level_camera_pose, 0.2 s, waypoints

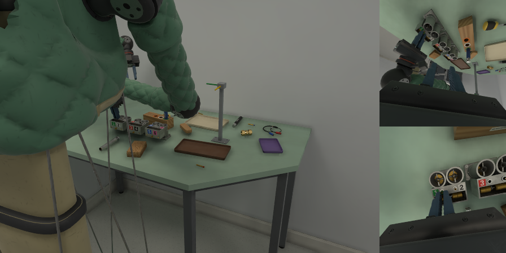R -390 572 1458, 11 97 21, 89 0 -46, 6. L -317 399 1577, 21 75 -62, 95 0 31, 30. Base. Camera 658, -1 40 92, 100 1 0
R403643615511597521589500454006 L421600644521575438595500531030 B500500500

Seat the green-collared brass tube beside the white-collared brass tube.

R403644615503600506589500454020 L421600644520576438595501532030
